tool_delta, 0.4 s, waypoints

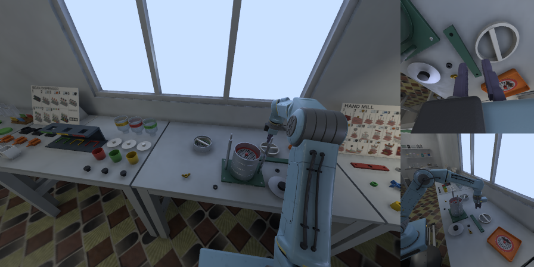R 376 475 576, -1 100 0, 41 1 91, 23. Camera 601, 0 60 80, 100 0 0

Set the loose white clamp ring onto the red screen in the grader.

R466562576500501469500
